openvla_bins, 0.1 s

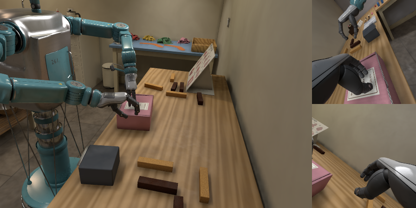R -100 35 829, 47 66 59, 88 -43 -23, 32, tips 16 23 125, 21 70 126, 4 70 125. L -129 -11 1050, -5 89 46, -29 -45 84, 26, tips 15 -26 125, 21 -68 126, 4 -67 125. Base. Camera 576, 5 -89 -46

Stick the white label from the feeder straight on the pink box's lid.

128 128 128 128 128 128 85 128 128 128 128 128 128 128 128 128 127 130 129 128 128 128 71 128 128 128 128 128 128 128 128 128 128 128 128
